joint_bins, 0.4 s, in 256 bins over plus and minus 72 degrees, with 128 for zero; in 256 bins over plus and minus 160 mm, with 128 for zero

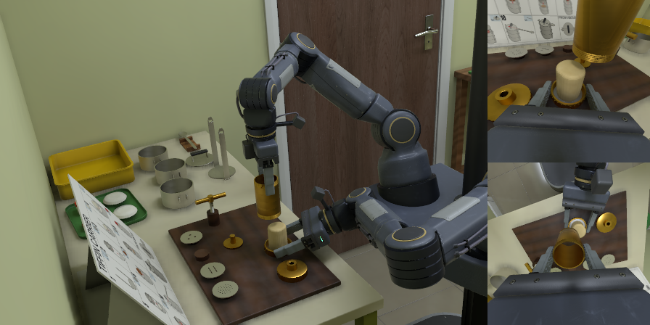R joints 18 40 60 84 -50 90 -121, 487 -129 183, 0 0 -100, 22 98 0, 57. L joints 13 86 55 121 13 -79 99, 482 -97 30, 84 -39 -39, -42 -91 0, 67. Torso joints 457. Base. Camera 933 917 786, -32 -84 -43, -91 40 -10

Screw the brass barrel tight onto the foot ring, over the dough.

124 134 132 127 124 130 111 108 128 128 128 128 128 128 128 130 128 128 128 128
